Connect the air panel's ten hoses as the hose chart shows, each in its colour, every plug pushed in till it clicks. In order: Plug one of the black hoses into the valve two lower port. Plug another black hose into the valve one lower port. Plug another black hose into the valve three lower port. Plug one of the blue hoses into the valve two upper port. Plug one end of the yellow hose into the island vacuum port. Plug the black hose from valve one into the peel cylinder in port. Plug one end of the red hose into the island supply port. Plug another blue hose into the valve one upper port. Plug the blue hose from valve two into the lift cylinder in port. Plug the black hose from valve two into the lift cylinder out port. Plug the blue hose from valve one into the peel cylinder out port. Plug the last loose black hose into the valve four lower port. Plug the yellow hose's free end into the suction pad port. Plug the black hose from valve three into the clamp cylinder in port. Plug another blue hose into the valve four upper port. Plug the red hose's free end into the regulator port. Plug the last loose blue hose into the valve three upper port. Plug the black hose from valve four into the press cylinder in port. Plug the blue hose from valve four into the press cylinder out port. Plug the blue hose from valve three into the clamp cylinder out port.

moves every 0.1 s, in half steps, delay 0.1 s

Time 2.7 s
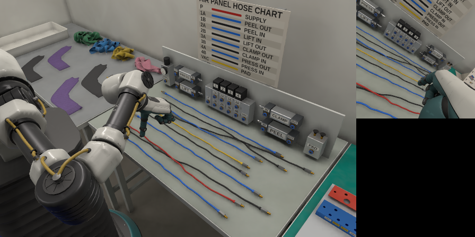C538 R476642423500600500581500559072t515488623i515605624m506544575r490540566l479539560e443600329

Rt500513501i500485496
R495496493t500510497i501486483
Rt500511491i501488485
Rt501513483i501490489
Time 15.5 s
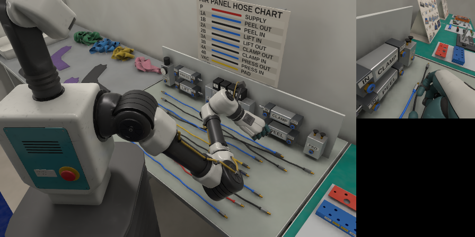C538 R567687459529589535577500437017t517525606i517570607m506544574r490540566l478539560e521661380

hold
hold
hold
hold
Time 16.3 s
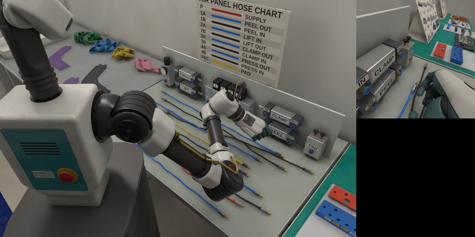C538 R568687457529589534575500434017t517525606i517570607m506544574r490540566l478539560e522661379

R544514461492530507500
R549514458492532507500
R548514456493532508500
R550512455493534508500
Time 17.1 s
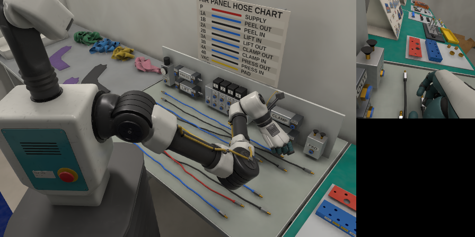C538 R589695439529595513540501408017t517525606i517570607m506544574r490540566l478539560e532651382

R548514456496532509500
R549518458498532508500
R546522460498530508500
R535522468498524508500
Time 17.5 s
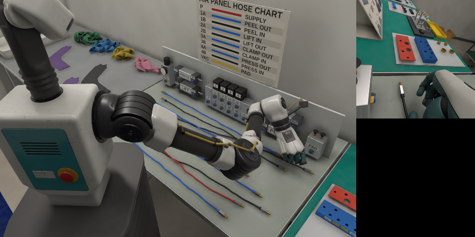C538 R599699430524597504518500402017t517525606i517570607m506544574r490540566l478539560e534647388

R524518477499516505500
R509510488
R499500494499504498500
R496496498
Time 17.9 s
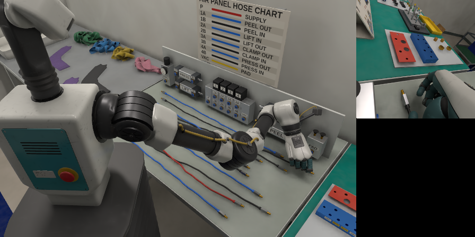C538 R604703426520598501508500400017t517525606i517570607m506544574r490540566l478539560e533647395

hold
hold
R501518502
R503538505503502501500
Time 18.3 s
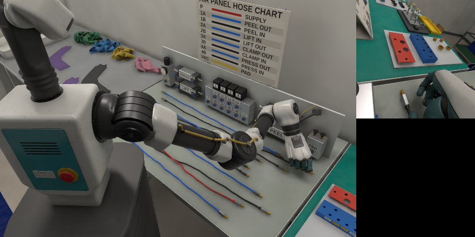C538 R604703426521598501507499400017t517525606i517570607m506544574r490540566l478539560e533647396

R500540504
R497526502
R495512499
hold
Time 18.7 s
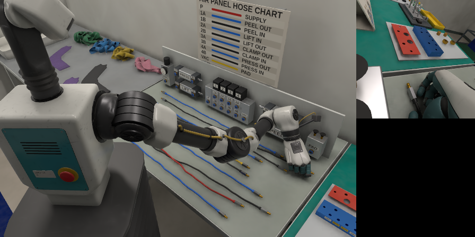C538 R605711427520598502506501400017t517525606i517570607m506544574r490540566l478539560e529648403

Rt500499501
hold
Ri500500501
R496502498498502501500t500499501
R496504498497502499500
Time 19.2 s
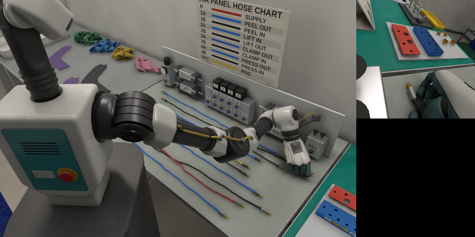C538 R605711427521598502506501400017t517525606i517570607m506544574r490540566l478539560e529648403

R495506499497502499500t501504501i500495501
hold
hold
Ri501495500
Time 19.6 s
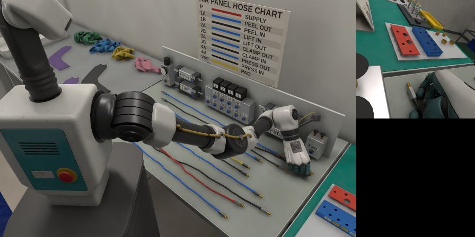C538 R605711427521598501505500400014t517526606i517566608m506544574r490540566l478539560e529648406

Ri501495500
Rt501499501i501495500
Rt500498501i500495500
Ri500495500
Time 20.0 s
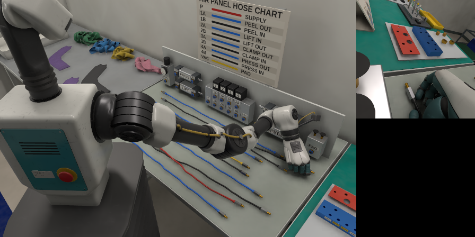C538 R605711427521598501505500400011t517527606i518562608m506544574r490540566l478539560e529648406

Ri500495500
Ri501495500
R495506496i501495500
Ri501495500
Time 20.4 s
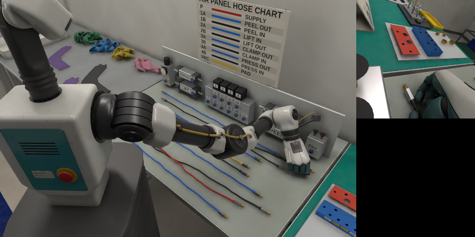C538 R605711427521598501505500400010t516526606i519557608m506544574r490540566l478539560e529648406

Ri500495500
Ri500495500
Ri501495499
Ri501495499
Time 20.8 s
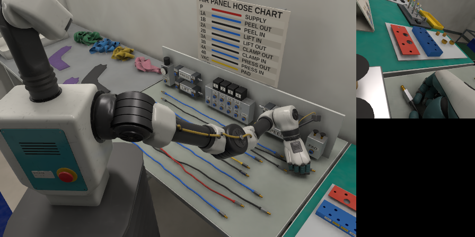C538 R605711427521598501505500400008t516525606i519553608m506544574r490540566l478539560e529648406

Rt501504499i501496497r500500499l501500499
Rt502515496i502489492m500500497r500500497l501501498
Rt503523491i504482485l501500497
Rt503524489i504481484m500500497r500500497
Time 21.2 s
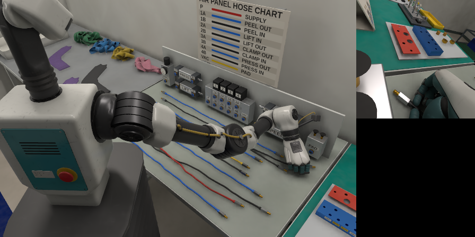C538 R605711428521598501505500400000t517531604i520547605m506544573r490540565l479539558e529648406

R493500492t504523489i505480484m500500497r500500497l501500497
R494492490t504523487i505479482m500500497r500500497
R491484489t504523486m500500497r500500497l501500498
R491474489t505523484i506478479m500500497r500500497l500500498
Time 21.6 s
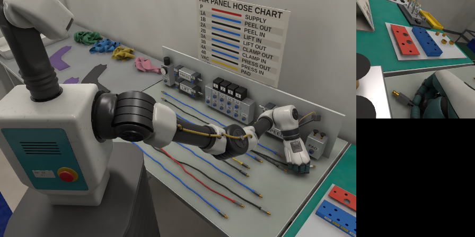C538 R605710427521598500505499400000t516535606i520549608m506544569r490540561l479539555e529648405

R489464488t504520487i505481483m500500497l500500498
R485458486t504516490i504484487m500500497r500501497l500500498
R485466486t504517489i504483485m500500497l500501498
R491478492t504520487i505481483m500500497
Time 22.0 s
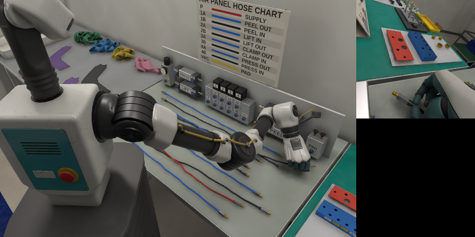C538 R603704425521598500505499400000t516535607i519549608m507544566r491540558l479539553e532648396

Rt504519487r499501498
Rt504515491i504485488m500501498l500501499
Rt503511493i503488490
Rr500502499l500501499
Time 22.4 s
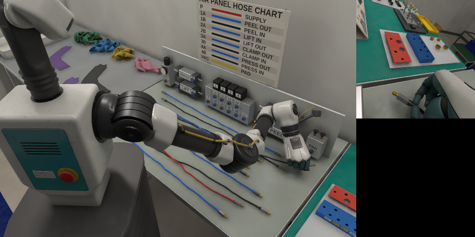C538 R602703424521598500505499400000t516535607i519549609m507544563r490541556l478541551e533647393

R496496498i503487490
hold
R496496500
R483490514501494495500
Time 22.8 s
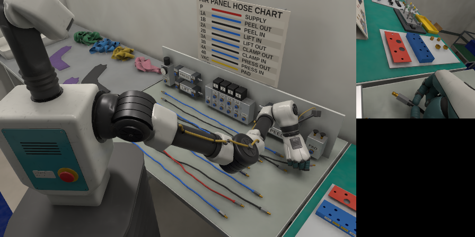C538 R602703424521598500505499400000t516535607i519550608m507545562r490543556l478542551e533647393

R465484532502490487500
R444480551502484480500
R429480569504478475500
R421486578505476476500t503513492i503486489
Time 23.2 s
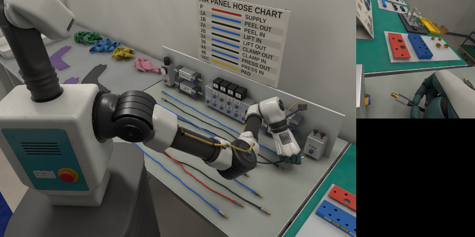C538 R595700432530595504513500401000t516535607i519550608m507545562r490543556l478542551e532650390

R419494579503476482500t504515491i504484487
R420498581502476487500t503518489i504482485
R423498582502476492500t504520487i505480483
R423498579502476496500t504522485i505479481
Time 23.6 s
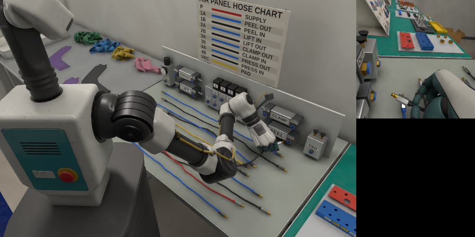C538 R579699449540591512530499405000t516535607i519550608m507545562r490543556l478542551e519661394

R422498580501474497500
R423496579501476497500t504519488i505481484
R422496580503476498500t503515491i503484488m500501499r500501499l500501499
R422496577503476498500t503511494i503487491
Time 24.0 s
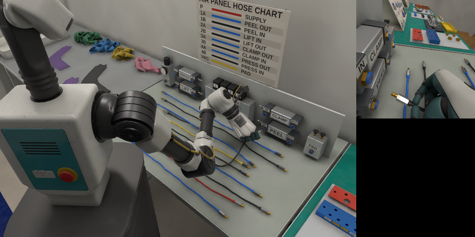C538 R564699466539590520546499411000t516535607i519550608m507545562r490543556l478542551e505667405

R422496577502476499500t503513492i503486489
R422496577500476500500t503511493i503487490m500500501l500500501
R423496579499474503500t503512493r500500501
R425496578495474507500
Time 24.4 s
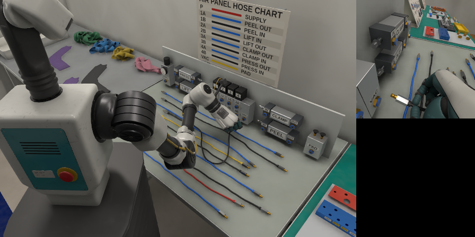C538 R548699483535590527561500420000t516535607i519550609m507546562r490544555l478542550e491669415

R425496578490476510500
R436500577486478512500
R448504574487480514500
R467508558491486512500t503513492i503486489
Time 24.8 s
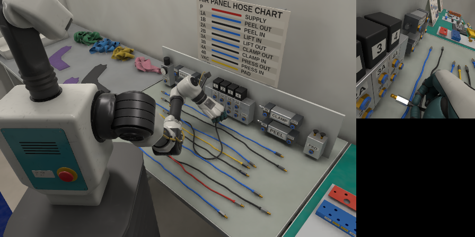C538 R533699499524594524573499432000t516534607i519550609m507546562r490543556l478542551e480665427

R482510541493490508500t503516490i504484487
R493506520t503518489i504482485
R497498506t503514492i503485489
Rt503512493i503487490
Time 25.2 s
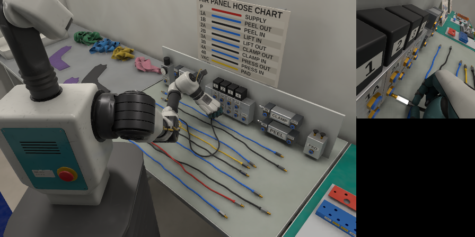C538 R530702507517596521577500436000t516535607i519550608m507546562r490543556l478542551e478658436

hold
hold
hold
hold
hold
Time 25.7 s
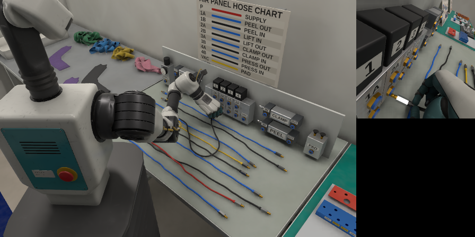C538 R530701507517596522577500436000t516534607i519550609m507546562r490543556l478542551e478658436

R498496497
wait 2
R499496498
hold
R496496498
R492496493
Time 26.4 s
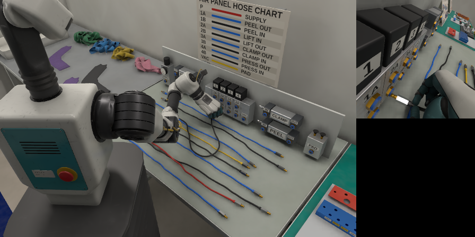C538 R530701507518596522577500436000t516534607i519550609m507546562r490543556l478542551e478658436

R491496492
hold
hold
hold
R501496495
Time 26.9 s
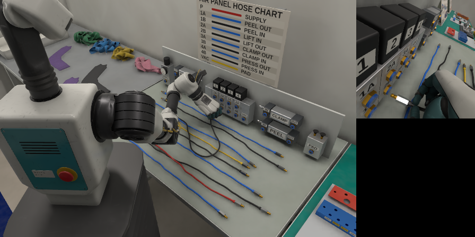C538 R529701506517596522577500436000t516534607i519550609m507546562r490543556l478542551e477659435

R505496493
R505496493
hold
hold
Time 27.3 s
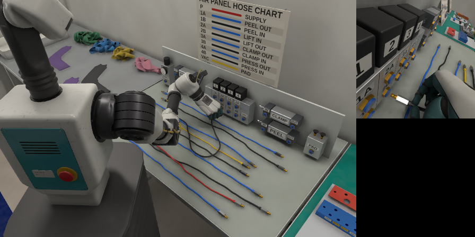C538 R530701505518596522577500436000t516534607i519550609m507546562r490543556l478542551e478659434

hold
R501498502499500498500
R503498505
R504496507
R505494504
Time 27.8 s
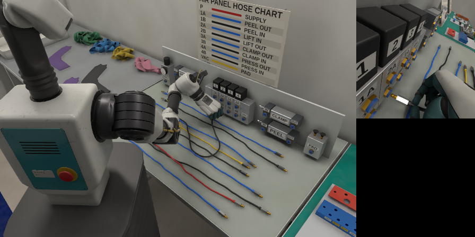C538 R531702506518596521577499436000t516534607i519550609m507546562r490543556l478542551e478659435

R504494502
R500496500
hold
Rt503513492i503486489
Rt503512493i503487490
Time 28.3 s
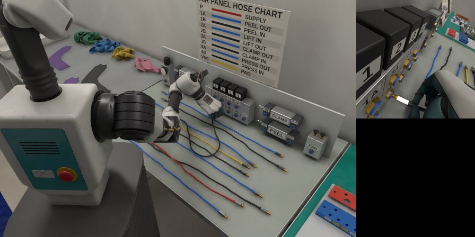C538 R531702506518596521577499436000t516534607i519550609m507546562r490543556l478542551e478658436

R500496500
R500496504
R501496506t503514491i504485488
R499494510t503517490i504483486
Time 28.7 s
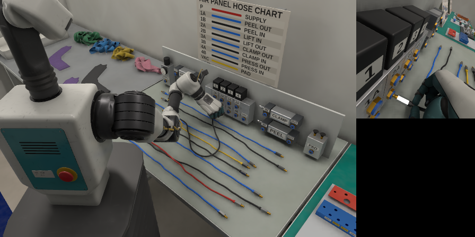C538 R532702507518596521577499436000t516534607i519550609m507546562r490543556l478542551e478657436

R502494511t504519488i505481484
R505494513t504521486i505480482
R511494512t505523484i506478480
R515492514t505524483i506477479
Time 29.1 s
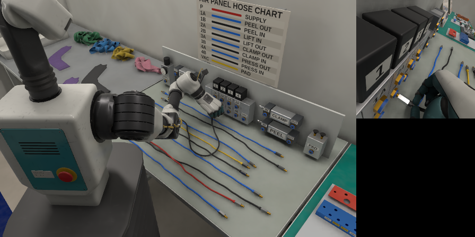C538 R532702508518596521577499436000t516535607i519549608m507546562r490543556l478542551e478655438

R515490514
hold
hold
hold
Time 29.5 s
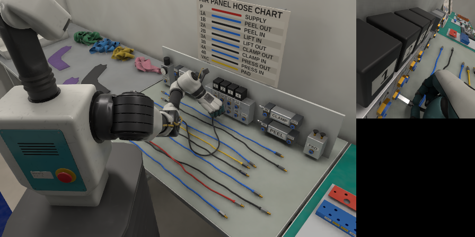C538 R532702509518596521577499436000t516535606i519550608m507546562r490543556l478542551e479654439

R505494504t504521485i505480481m500499501r500499501l501499501
R499496498t503512493i502492491m500500502r500498503l500500502
R496496498t502500498i500507498m500497507r500499505l501497505
R496494498t501496500i498512500m500499510r500498506l500498504
R498488497t501495501i498513500
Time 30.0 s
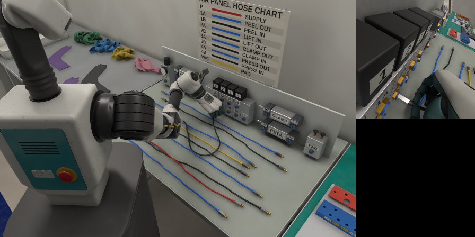C538 R532702509518596521577500436000t516536606i520552607m507545565r490542559l478541553e479655438

R496480493t501495501i498509501m500501505r500500502l500500502
R488468486i500503500r500500502
R480458482t501500500i500499500r500500502l501500502
R485468486t500501500
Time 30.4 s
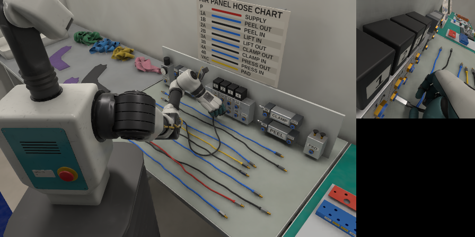C538 R532699508518596521577500436009t517530606i518564608m507544574r490541563l478540557e479656437

Rr500500502l500500502
hold
Rl500500501
hold
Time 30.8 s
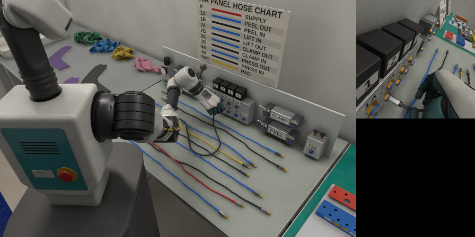C538 R530695506518596521577499436007t518531606i518563607m507544574r490541565l478540559e478658436

Rl501499501 B500502505
B499507518
B498515535
B498521551
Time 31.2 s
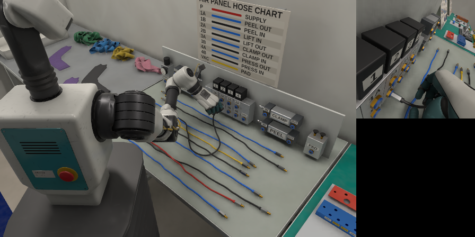C538 R527695509517596522578500438007t517531606i518563607m507544574r490541566l479539560e475658437

B497525560
R495496498 B497525562
B497523557
B498518546
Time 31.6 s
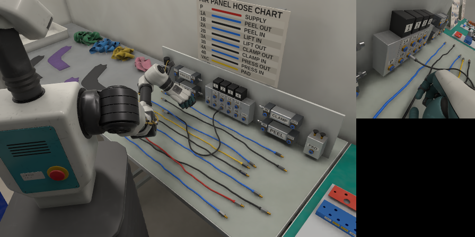C538 R492695523514596524588499452007t517531606i518563607m507544574r490541566l479539560e455658444

B499511528
hold
hold
hold
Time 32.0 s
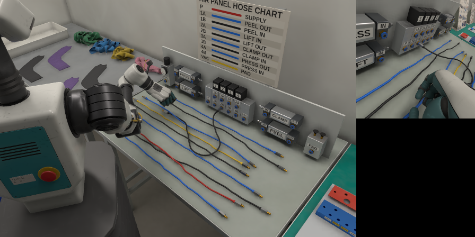C538 R474695528512596525592499460007t517531606i518563607m507544574r490541566l479539560e444658447

hold
hold
hold
hold
